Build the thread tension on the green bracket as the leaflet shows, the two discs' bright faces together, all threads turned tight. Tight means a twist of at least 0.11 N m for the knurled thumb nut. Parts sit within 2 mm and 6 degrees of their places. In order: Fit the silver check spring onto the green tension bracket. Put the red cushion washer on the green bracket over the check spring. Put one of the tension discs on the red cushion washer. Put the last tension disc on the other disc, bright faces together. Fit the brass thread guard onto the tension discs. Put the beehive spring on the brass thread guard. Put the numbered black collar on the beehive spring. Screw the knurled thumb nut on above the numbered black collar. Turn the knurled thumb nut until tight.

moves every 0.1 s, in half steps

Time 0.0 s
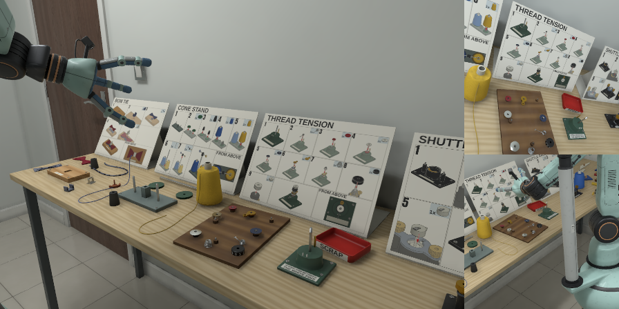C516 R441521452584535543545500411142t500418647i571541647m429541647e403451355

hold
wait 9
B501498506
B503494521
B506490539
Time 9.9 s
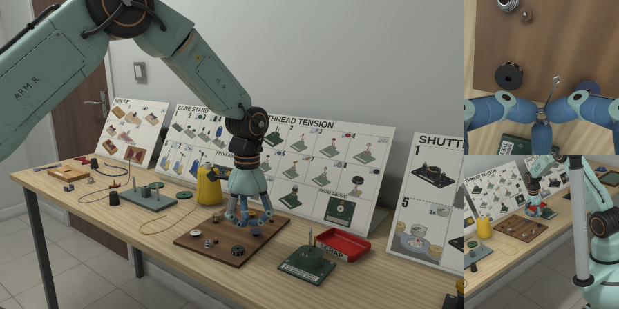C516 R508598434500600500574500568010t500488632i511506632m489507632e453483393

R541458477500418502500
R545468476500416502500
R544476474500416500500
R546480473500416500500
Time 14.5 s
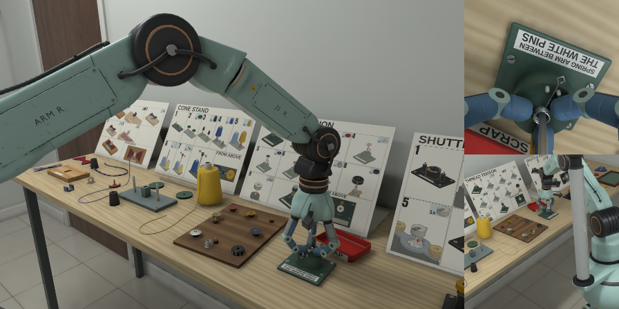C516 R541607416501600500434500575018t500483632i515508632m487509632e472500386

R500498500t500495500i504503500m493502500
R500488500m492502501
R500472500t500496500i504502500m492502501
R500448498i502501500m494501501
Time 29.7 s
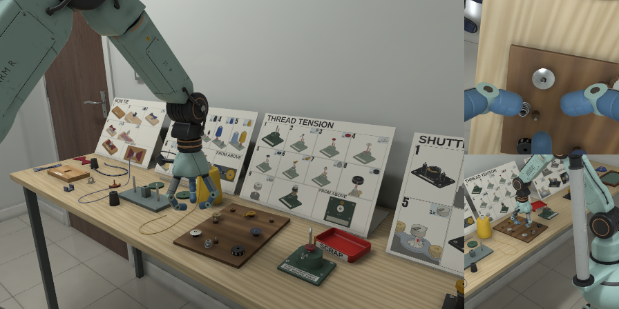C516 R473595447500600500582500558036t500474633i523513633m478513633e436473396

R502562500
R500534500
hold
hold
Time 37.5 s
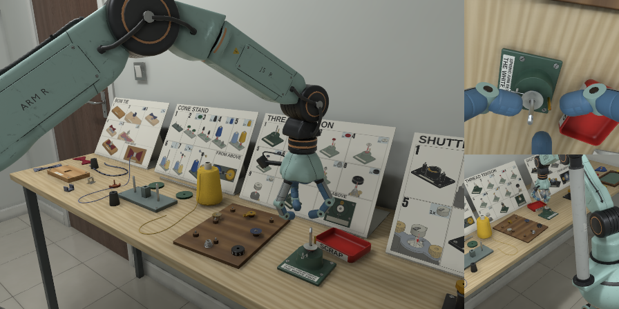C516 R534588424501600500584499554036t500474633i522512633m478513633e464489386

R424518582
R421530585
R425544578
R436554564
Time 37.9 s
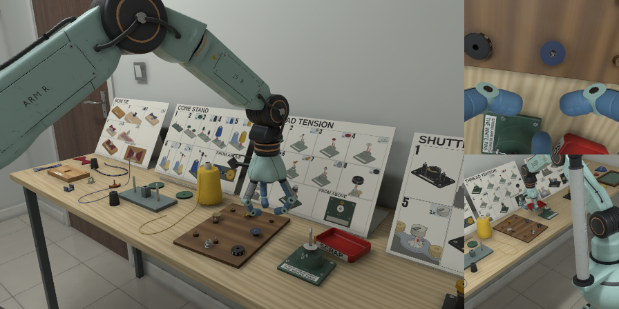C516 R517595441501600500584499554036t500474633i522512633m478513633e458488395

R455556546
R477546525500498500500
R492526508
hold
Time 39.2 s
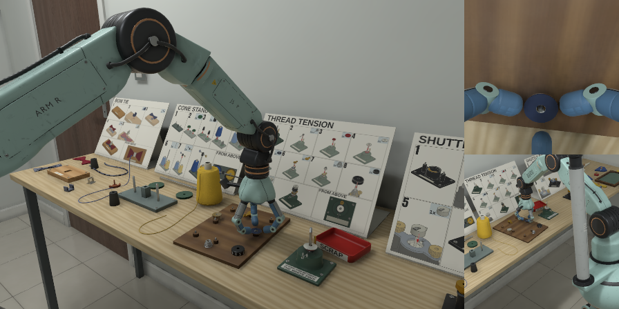C516 R513610446500600500584500555036t500474633i522512633m478513633e459496401

R498508501
R500502500t500505500i496498500m504497500
Rt500503500i496497500m505498500
Rt500503500i496497500m505498500
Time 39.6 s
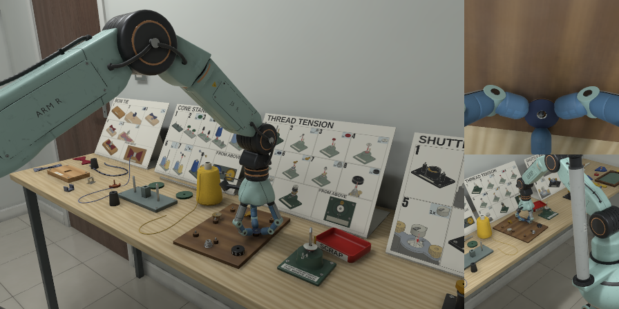C516 R513611446500600500584500555025t500479633i517510633m482510633e459497401

Rt500499499i499499499m501500499
R500502500t500501498i497499497m503498497
Rt500502498i496498497m503497497
Ri497499498
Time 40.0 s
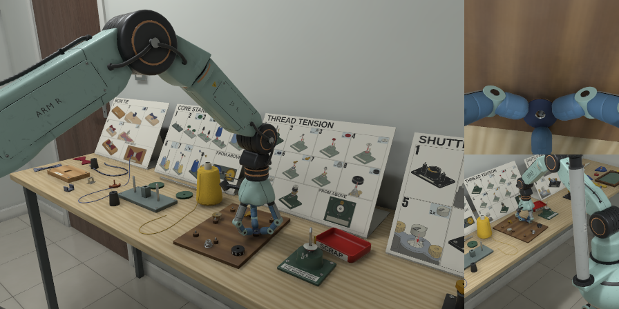C516 R513611446500600500584500555023t500479632i516509632m483510632e459497401

hold
hold
R500492500
R500480500
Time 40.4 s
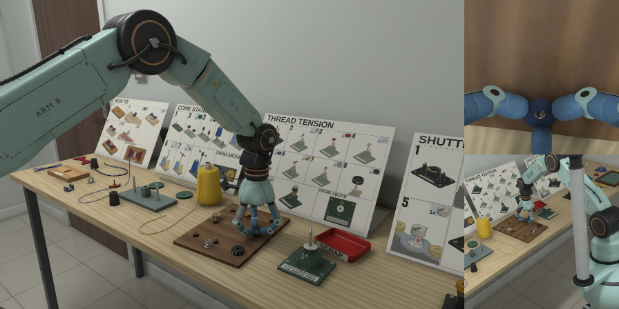C516 R513610446500600500584500555023t500479632i516509632m483509632e459496401

R502460499
R506440493t500501499i499499499m501498499
R520428476
R540426456
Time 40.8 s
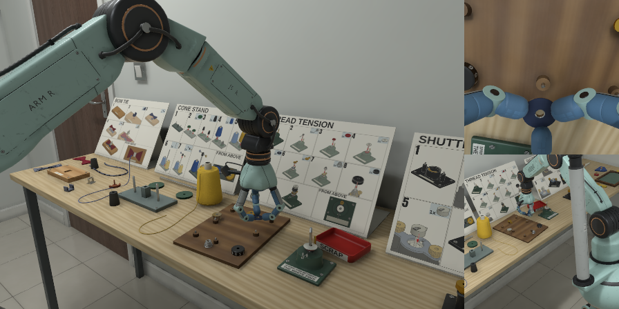C516 R515599444500600501584500555023t500479632i515509631m483509632e457490398

R560432435
R574446420498502500500
R580464411
R583476410
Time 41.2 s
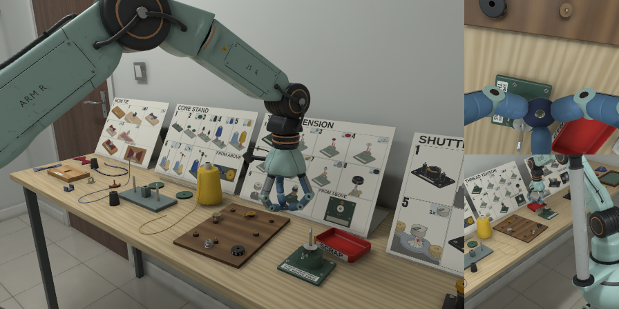C516 R530587427500600500584500554023t500479632i515509631m483509632e461488389

R566490428500500500500
R546500450
R523502475
hold
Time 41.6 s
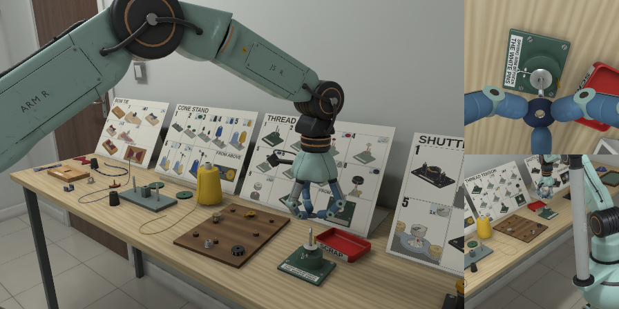C516 R541585416500600500584500554023t500479632i515509631m483509632e467491384

R500500500
hold
R500502500
R500516500
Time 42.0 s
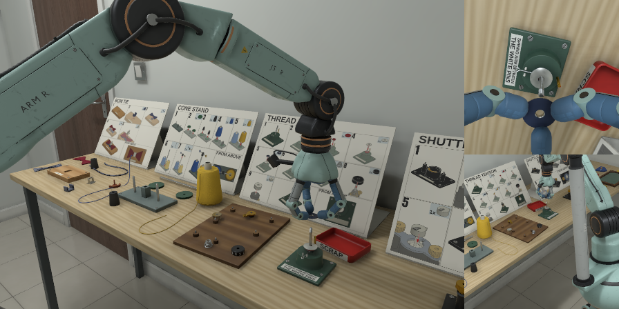C516 R541586416500600500584500554023t500479632i515509631m483509632e467491384

R501530502
R501528502
R500518500
R500512500
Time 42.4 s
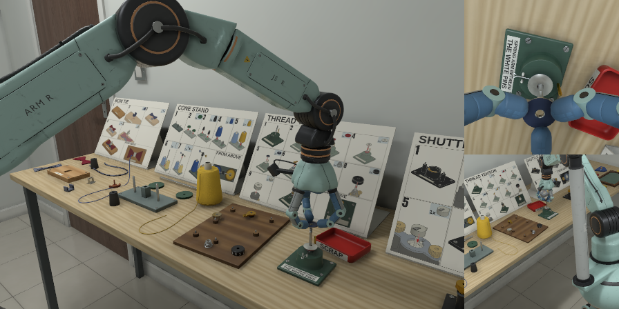C516 R541591416500600500584500554023t500479632i515509631m483509632e468493384

R500512500
R500512500
R500514500
R500518500
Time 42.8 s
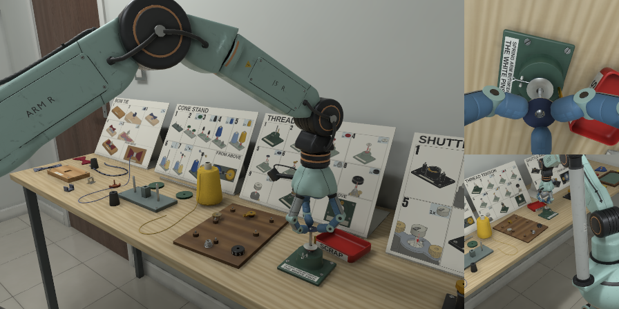C516 R541594416500600500584500554023t500479632i515509631m483509632e469494385

R500522500
R500524500
R500526500
R500524500
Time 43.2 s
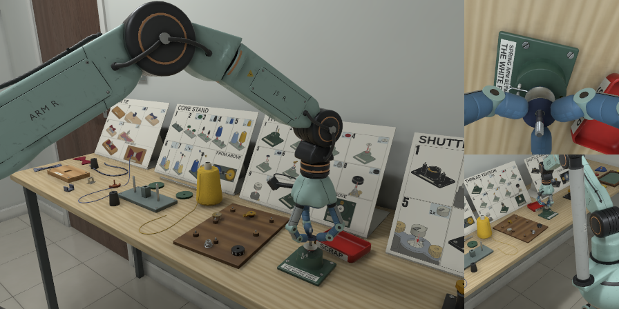C516 R541599416500600500584500554023t500479632i515509631m483509632e470497385

R500522500
R500516500
R500510500
hold
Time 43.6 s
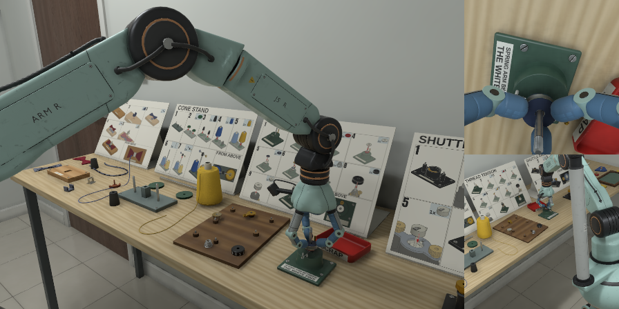C516 R541602416500600500584500554023t500479632i515509631m483509632e471498386

R500502500
hold
hold
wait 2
Rt500501500m500499500
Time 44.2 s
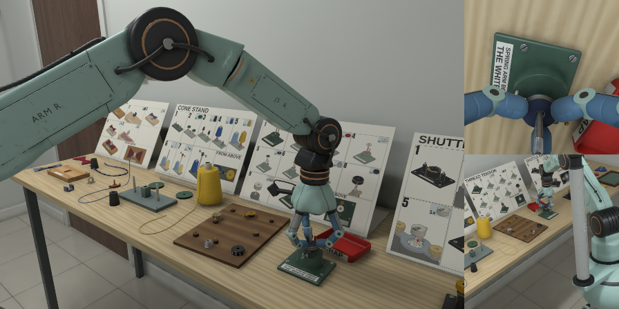C516 R541603416500600500584500554023t500479632i515509631m483509632e471498386

Rt500499500i501501500m499501500
Rt500496500i503502500m497502500
Rt500495500i505503500m495503500
hold
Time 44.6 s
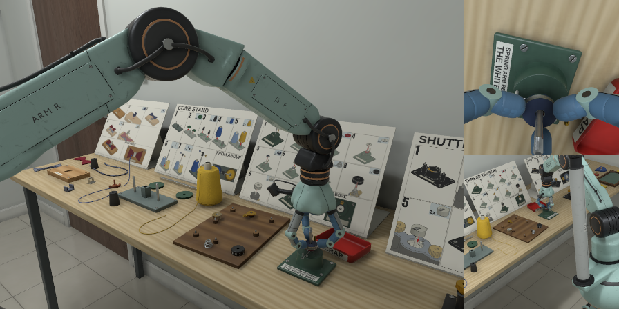C516 R541603416500600500584500554027t500476632i517510631m482510632e471498386

Ri504502501
hold
R500498500t500503500i501501501m501500500
R500486500t500505500i498499500m503498499
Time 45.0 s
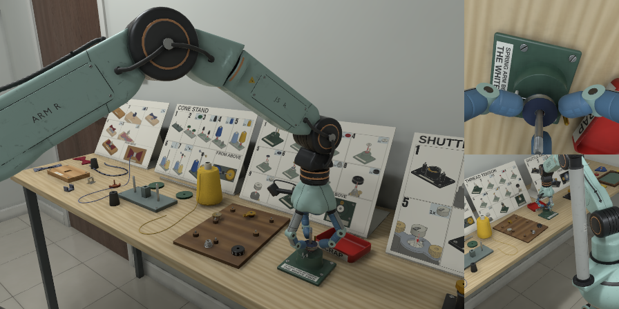C516 R541603416500600500584500554034t500474632i521512632m478512632e471498386

R500472500t500501500i501501501m500500501
R500448500t500502499i498499499m502499499
R499432504t500499501i500500501m500500501
R488440524500506500500t500500501
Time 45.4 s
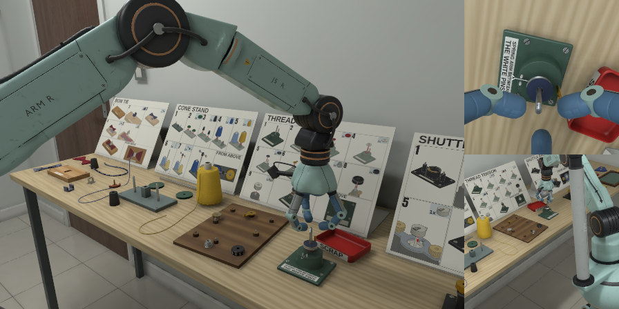C516 R541590417500600500584500554030t500477632i520512632m480511632e468494385

R475460549500516500500
R461484581498534500500
R449502605498550500500
R442514613500562500500
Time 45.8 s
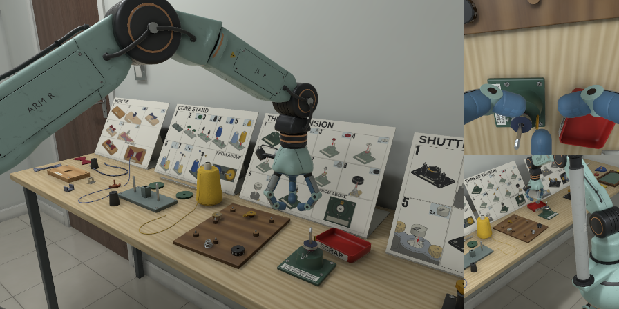C516 R531588435500600499596500527031t500477633i520512633m480512633e463492391

R440518613502570500500
R440522615502570500500
R442526613500564500500
R446538608500552500500
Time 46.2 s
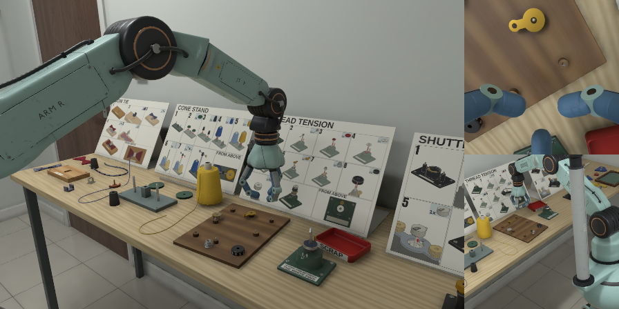C516 R518593460500600499598500479031t500477633i520512633m480512633e459499404

R451550595500536500500
R464552567502518500500
R480546538
R492528515
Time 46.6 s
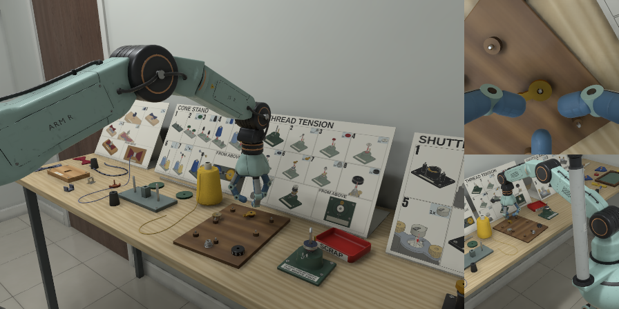C516 R512603472499600500594500467031t500477633i520512633m480512633e457509413

hold
R500500500500500498500
hold
hold
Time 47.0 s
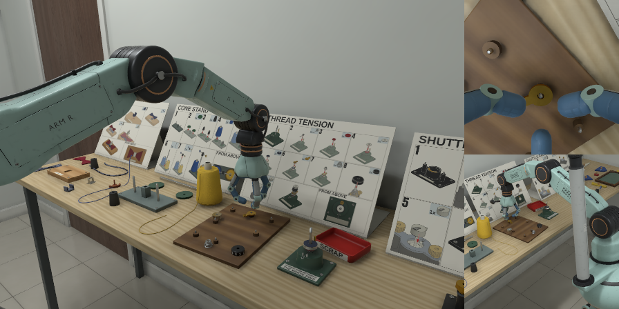C516 R512604473500600500594500467031t500477633i520512633m480512633e457510413

R500512500
R500524500
R500530500
R500528500
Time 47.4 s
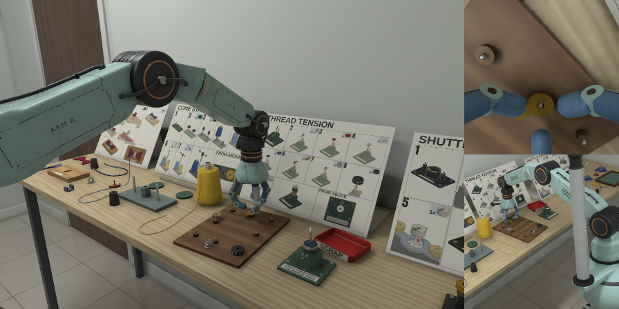C516 R512609473500600500594500467031t500477633i520512633m480512633e457512414

R498522500
R500514500t500505500i496497500m505497500
R500506500
Rt500505500i496497500m505497500
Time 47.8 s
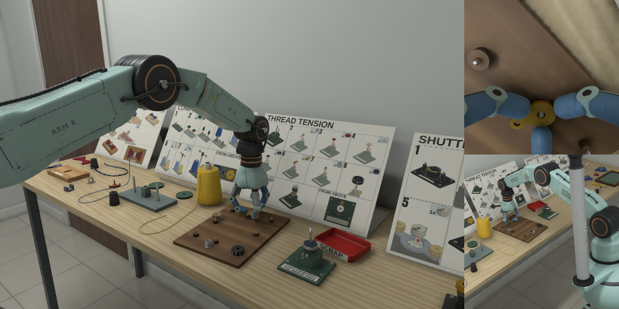C516 R512611473500600500594500467022t500481633i517510633m484509633e458514414

R500500500t500504500i495498500m505497500
Rt500499500i498499500m502499500
R500500500500500502500t500500498i497499498m503498497
R500502500t500502498i496498497m505497496
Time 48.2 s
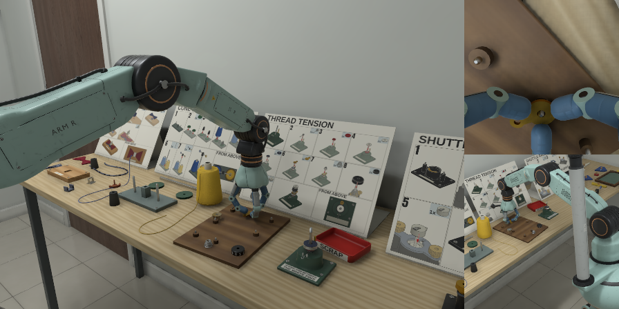C516 R512611473500600500594500467019t500481632i515509632m486508633e458514414

hold
Rm504498498
hold
hold
R500494500
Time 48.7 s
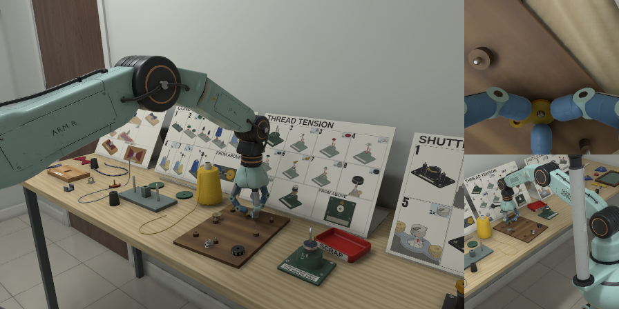C516 R512611473499600500594500467019t500481632i515509632m486508633e458514414

R500484500t500503499i496498498
R500466498i497498498
R503450495500494500500
R511440482500468500500
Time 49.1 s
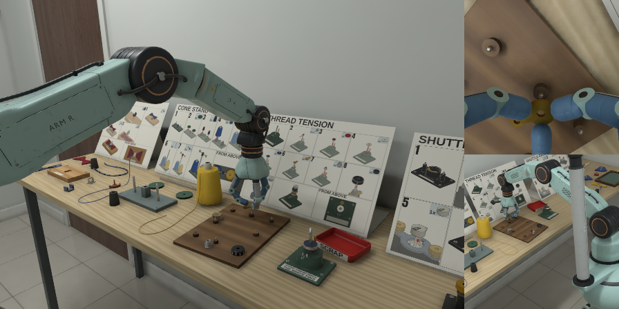C516 R512605472500600500595500469019t500482633i515509632m486508633e457510413

R517440467500440500500
R521454458500426500500
R524468454502418500500t500503498i496498498
R523482456500416502500i496497498m505497498
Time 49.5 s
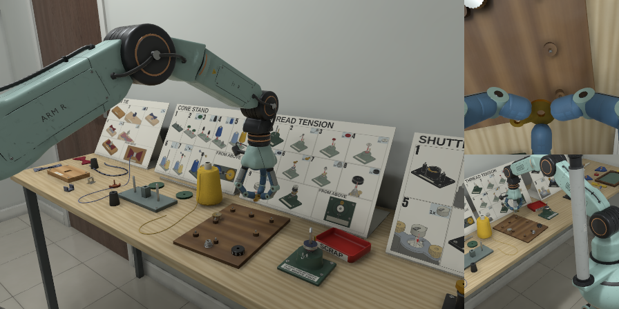C516 R516594464500600500598500520019t500482633i515509632m486508633e458501407

R521486458500418502500m505497497
R521490460500416502500t500504498
R521490460500416500500i495497497
R520490464500416500500
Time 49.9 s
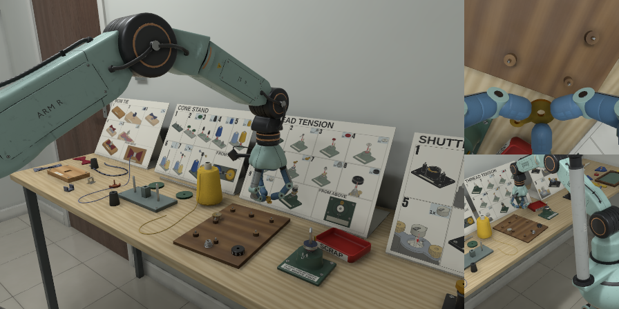C516 R521592455500600500568500574019t500482633i515508633m486508633e459498402

R518490463500416500500
R517490465500418502500
R520490464500416502500
R520492464500418500500
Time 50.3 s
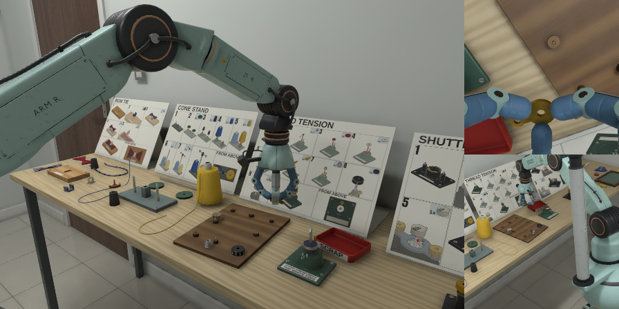C516 R525589446499600500503500600019t500482633i515508633m486508633e461495398

R518492463500416500500
R518490463500418500500
R520490464500416500500
R521492460500414500500
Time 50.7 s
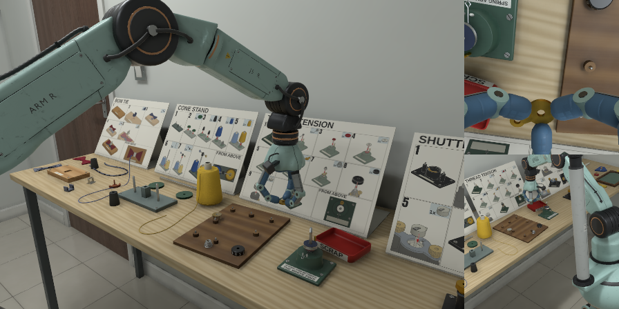C516 R529588439500600500451500587019t500482633i515508633m486508633e462493394

R521494458500416502500
R524494454500416502500
R527494451502418500500
R529494441502418500500
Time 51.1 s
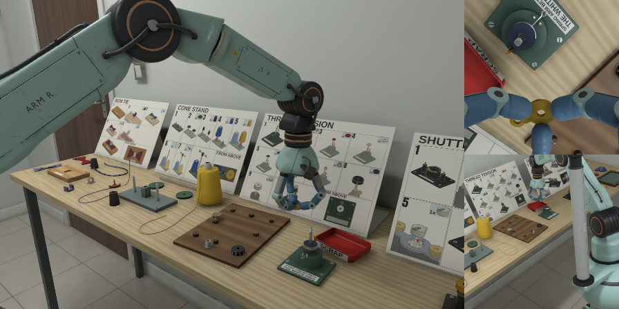C516 R534586429499600500409500542019t500482633i515508633m486508633e464492390

R532496438500426500500
R529500441500454500500
R522502454500484500500
R513500472t500503498i496498498m504497498
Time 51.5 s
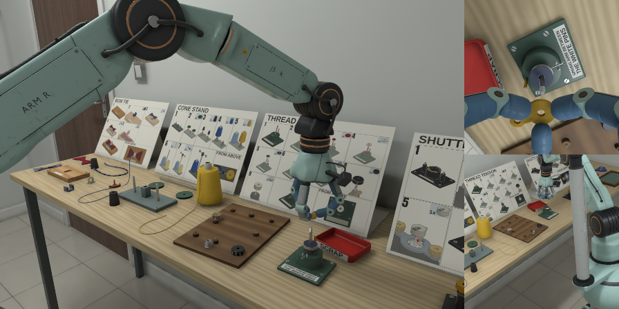C516 R541586416499600500400499508019t500482633i515508633m486508633e467491384

Ri497498498m503498498
hold
hold
R498514500500498500500
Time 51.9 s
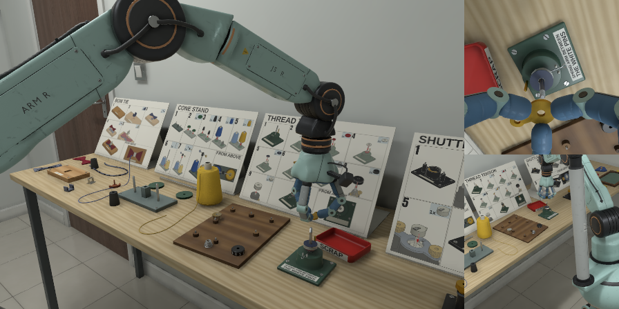C516 R541586416500600500400500508019t500482633i515509633m486508633e467491384

R498528501500496500500
R498528501
R500518500500498500500
R500512500
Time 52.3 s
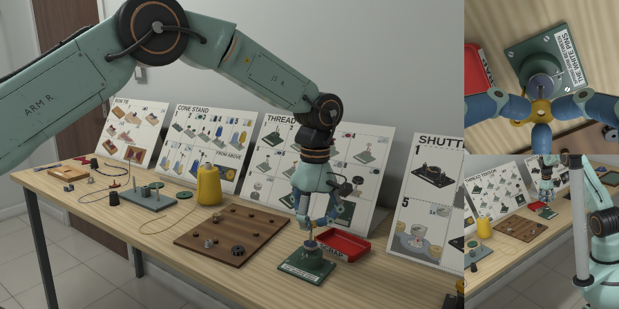C516 R540591416499600500400499505019t500482633i515509633m486508633e468493384

R500510500
R500512500
R500516500
R500520500
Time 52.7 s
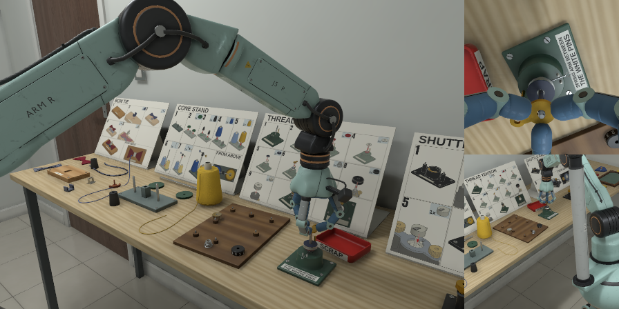C516 R540594416499600500400499506019t500482633i515509633m486508633e469494385

R500524500
R500524500
R500522500
R500514500
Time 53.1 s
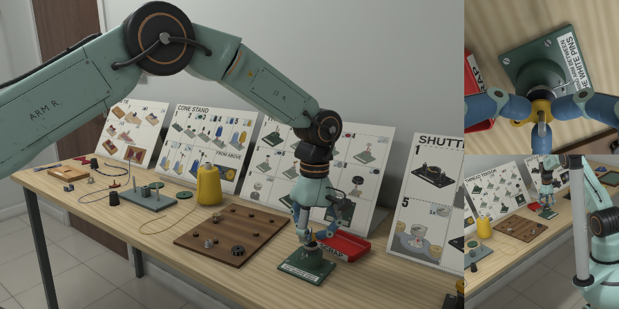C516 R540599416499600500400499506019t500482633i515509633m486508633e470497385

R500512500
R500508500
R500508500
R500508500
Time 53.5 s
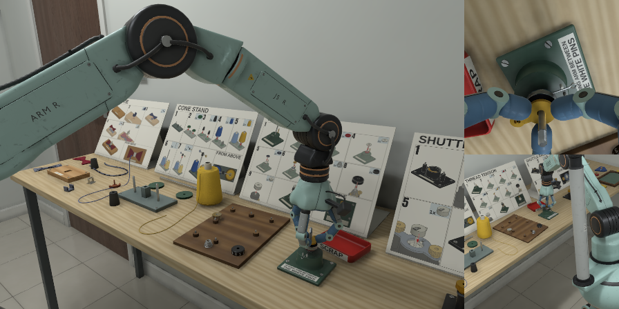C516 R541601416500600500400500506019t500482633i515509633m486508633e470498386

hold
R500502500
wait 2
Rt500501499i498499499m502499499
Rt500499500i499500500m501500500
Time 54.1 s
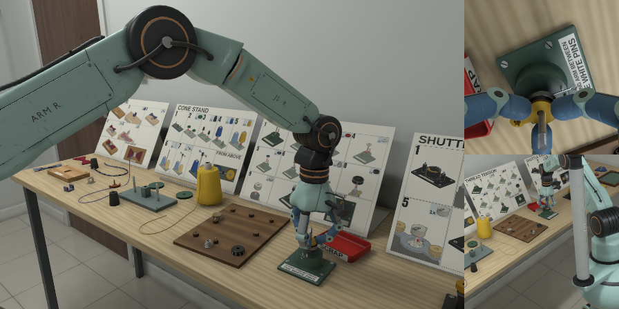C516 R541602416500600500400500506019t500482633i515509633m486508633e471498386

Rt500498500i502501500m498501500
Rt500495500i504502500m496502500
Ri505503500m493504500
Rm495503500
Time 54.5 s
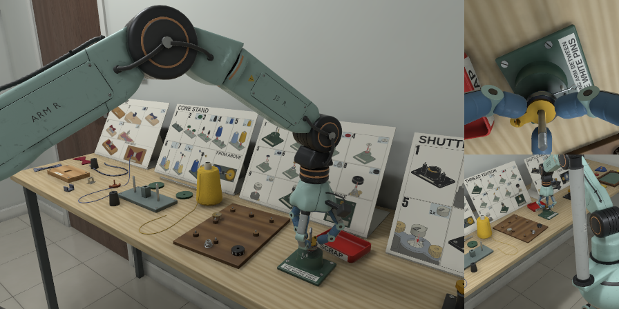C516 R541602416500600500400500506028t500477632i519511633m481511633e471498386

hold
hold
R500494500t500501500i499500499m501499499
R500482500
R500462500i499499500
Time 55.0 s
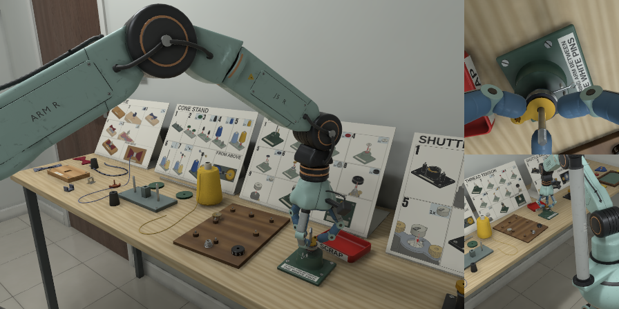C516 R541600416500600500400500506029t500477632i519512632m480511633e470497385

R500442500
R486438505500502500500
R464452513500504500500
R433476522500508500500
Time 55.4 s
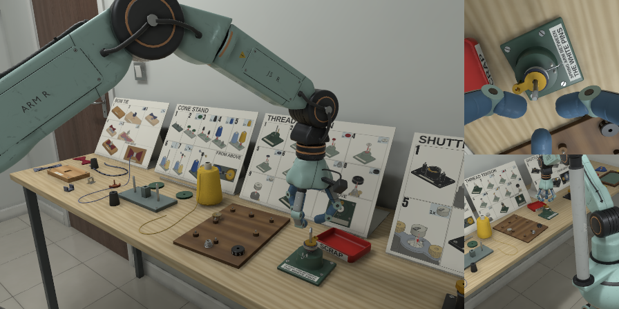C516 R538589416500600500400500507028t500478632i519511633m481511632e465490384

R403498531500516500500
R390514536500522500500
R383520538500524500500
R383524536500526502500
